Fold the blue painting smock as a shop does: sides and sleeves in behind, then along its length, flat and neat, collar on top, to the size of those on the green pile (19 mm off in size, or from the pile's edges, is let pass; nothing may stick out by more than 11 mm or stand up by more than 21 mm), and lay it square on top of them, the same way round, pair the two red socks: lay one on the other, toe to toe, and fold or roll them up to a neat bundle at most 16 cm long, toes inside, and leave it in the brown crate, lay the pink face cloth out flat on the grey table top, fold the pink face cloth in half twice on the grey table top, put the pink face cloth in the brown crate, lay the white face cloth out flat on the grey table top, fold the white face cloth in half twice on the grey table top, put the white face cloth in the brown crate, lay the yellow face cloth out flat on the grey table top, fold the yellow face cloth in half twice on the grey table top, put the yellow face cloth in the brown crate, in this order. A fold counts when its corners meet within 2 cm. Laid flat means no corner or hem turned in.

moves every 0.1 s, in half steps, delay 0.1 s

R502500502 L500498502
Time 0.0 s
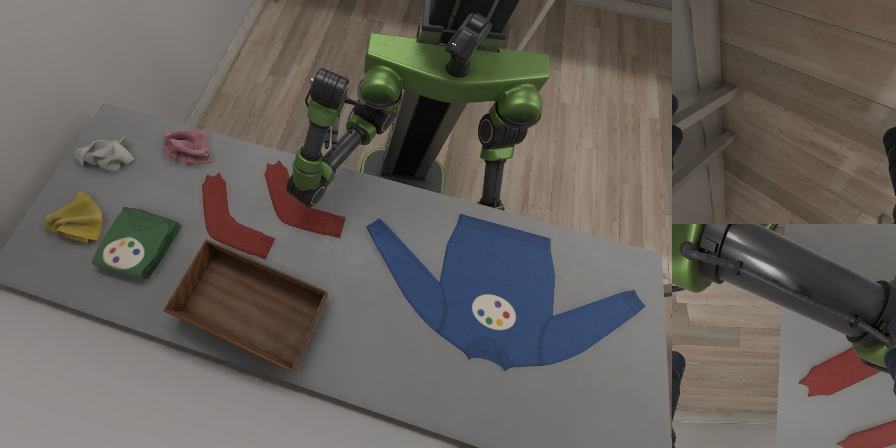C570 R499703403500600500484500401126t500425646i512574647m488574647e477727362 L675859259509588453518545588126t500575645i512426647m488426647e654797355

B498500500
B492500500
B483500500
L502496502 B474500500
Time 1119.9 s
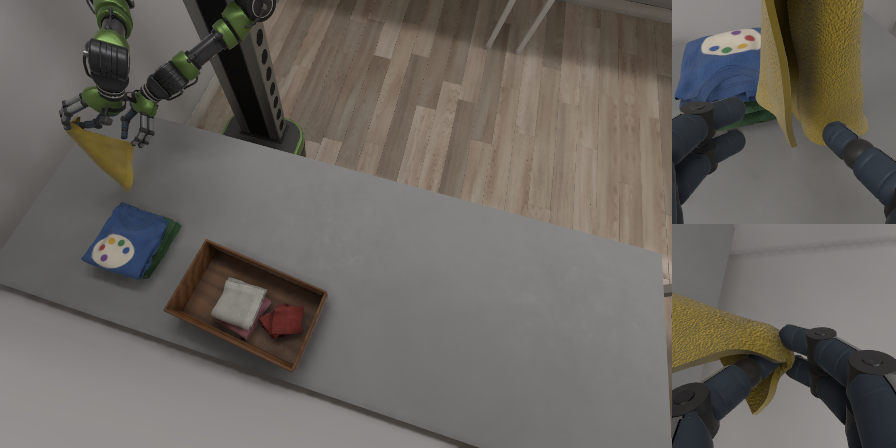C570 R323676383413531462472405487000t500490646i512505647m488507648e337655481 L336714397458542420416516552049t500534646i512467647m488467647e439660483

L486512477
L485514479
L485512479
L490508486
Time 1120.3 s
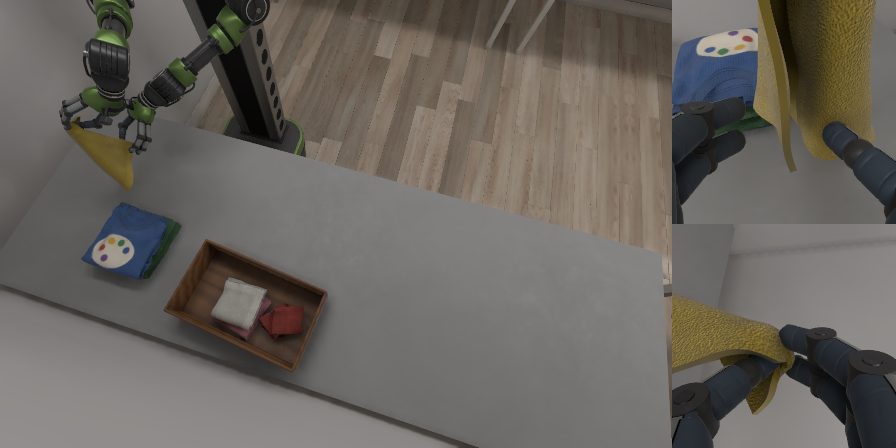C570 R323676383413531462472405487000t500490646i512505647m488507648e337655481 L334717392458542420416516552049t500534646i512467647m488467647e435660479

hold
hold
hold
hold
hold
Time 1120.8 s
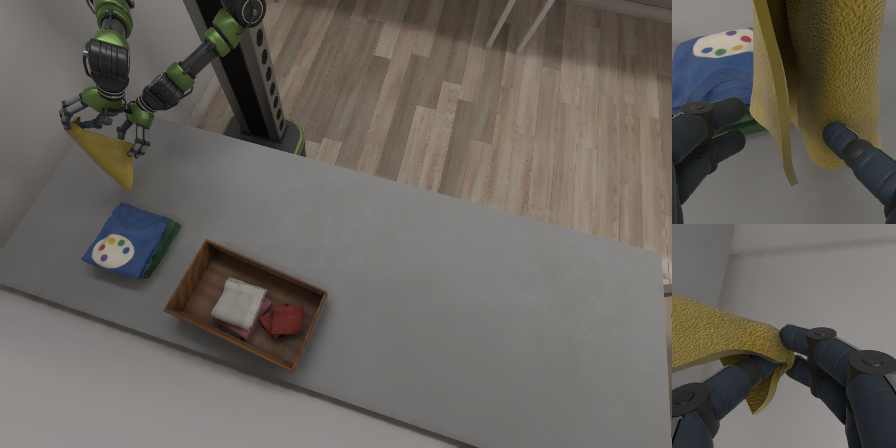C570 R323676383413531462472405487000t500490646i512505647m488507648e337655481 L332718390458542420416516552049t500534646i512467647m488467647e433660477

L500500502
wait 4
L499496506t500495500i500505500m500505500
L501494508
L501492508t500495500i500505500m500505500
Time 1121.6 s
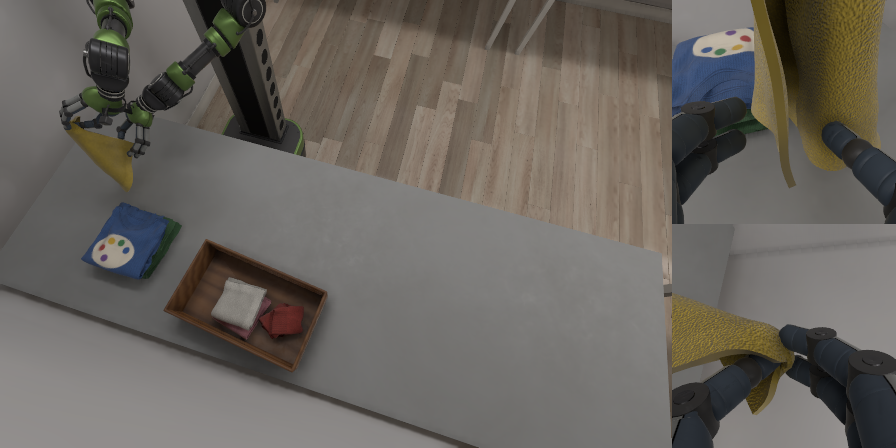C570 R323676383413531462472405487000t500490646i512505647m488507648e337655481 L332718391458542420416516552044t500531646i512470647m488470647e433660478

L501490508t500494500i500506500m500505500
L499488508t500494500i500506500m500505500
L499490508t500494500i500506500m500505500
L501490508t500494500i500506500m500505500
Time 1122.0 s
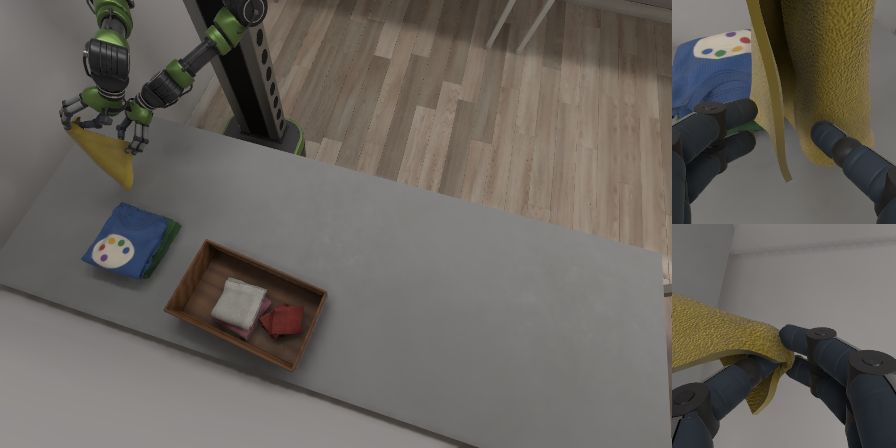C570 R323676383413531462472405487000t500490646i512505647m488507648e337655481 L332716392458542420416516552033t500525646i512476647m488475647e433660478

L501492508t500494500i500506500m500505500
L501494508t500494500i500506500m500505500
Lt500494500i500506500m500505500
Lt500494500i500506500m500505500
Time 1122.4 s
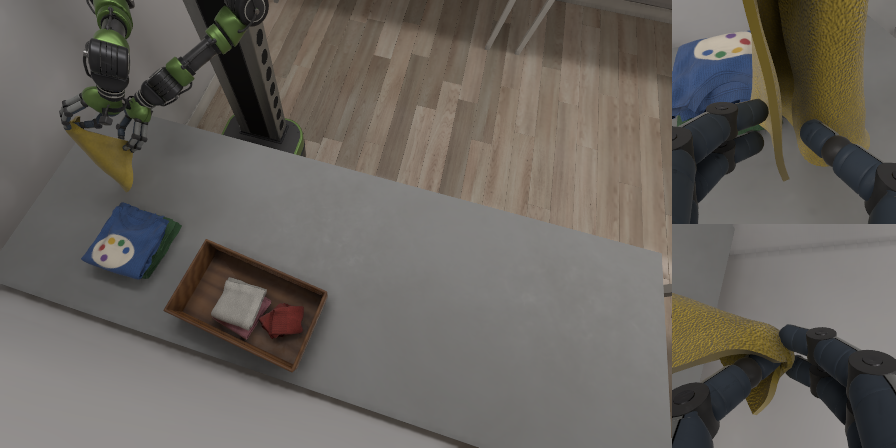C570 R323676383413531462472405487000t500490646i512505647m488507648e337655481 L332715393458542420416516552020t500519646i512482647m488481647e434660479

L500498502t500494500i500506500m500505500
Lt500494500i500506500m500505500
Lt500494500i500506500m500505500
Lt500494500i500506500m500505500
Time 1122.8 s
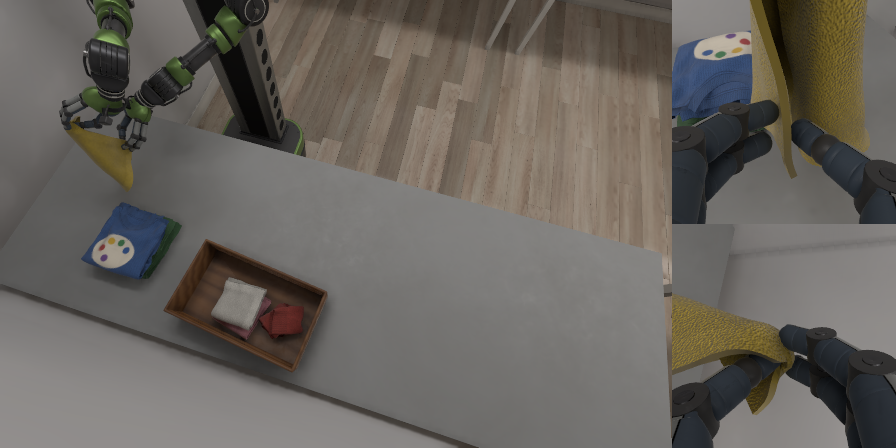C570 R323676383413531462472405487000t500490646i512505647m488507648e337655481 L332715393458542420416516552007t500512646i512489647m488486647e434660479

Lt500494500i500506500m500505500
Lt500494499i500507499m500506499
Lt500497499i500508499m500506500
Li500504498m500507499
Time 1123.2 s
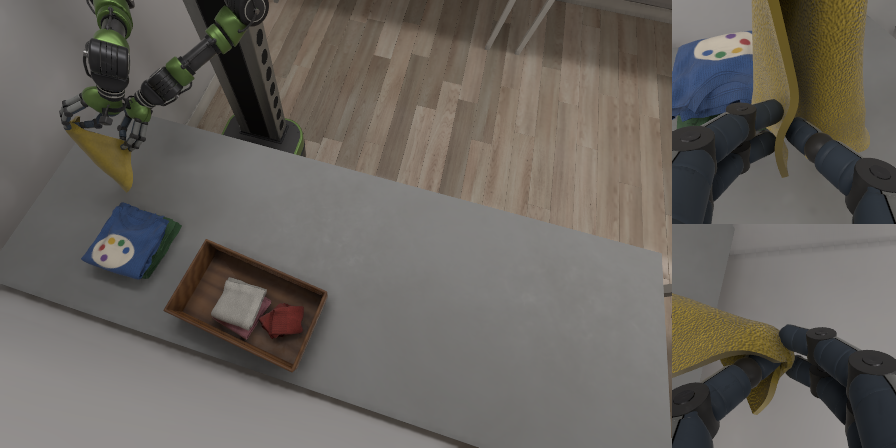C570 R323676383413531462472405487000t500490646i512505647m488507648e337655481 L332715393458542420416516552002t500509647i512491649m488489647e434660479

Li500504498m500507499
Lm500508499
Lm500508498
Lt500493497i500507497m500506497
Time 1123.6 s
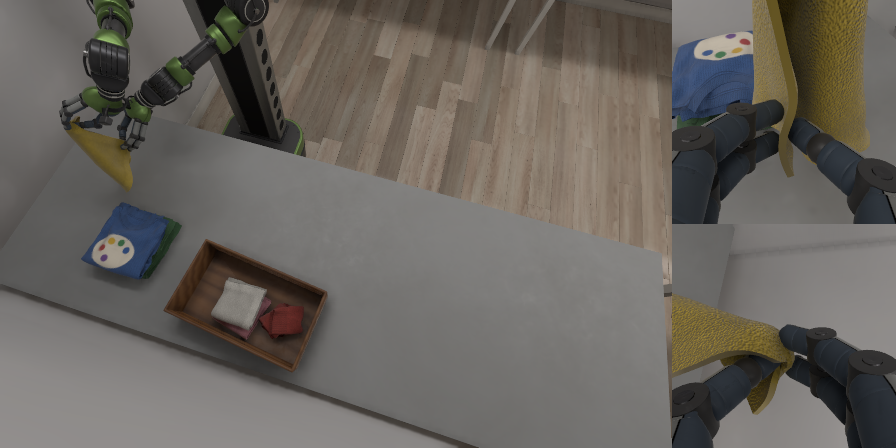C570 R323676383413531462472405487000t500490646i512505647m488507648e337655481 L332715393458542420416516552002t500511647i512491648m488493648e434660479

Lt500486494i500512495m500509495
Lt500480491i500516493m500514493
Lt500479489i500517492m500515492
Lt500480490m500515493
hold
R501500504498496498500 L502498502
R503500507499486496500 L506498503497502495500
R502502511501478494500 L511498504495506491500
